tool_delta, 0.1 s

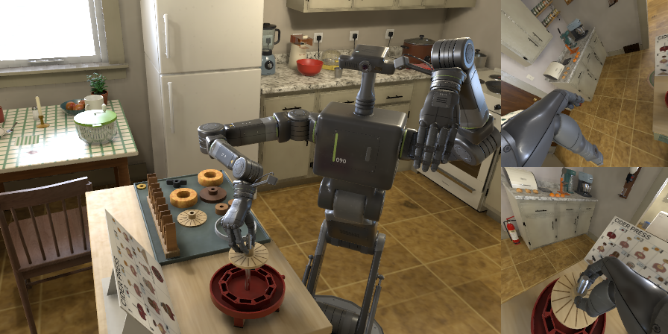R 10 786 1015, 29 92 -26, -63 -2 -78, 20, tips 15 26 125, 24 62 126, 6 61 125, -10 43 56, -22 42 51. L 388 409 870, 0 100 0, 40 0 92, 96, tips 15 12 123, 21 -106 124, 4 -106 125, -13 -107 122, -28 -104 102. Base. Camera 999, 1 46 89, 100 -3 0

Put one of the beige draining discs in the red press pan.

R487499530500500500485t503522493i497484494m500494498r500499500l500500500 L500500500 B500500500
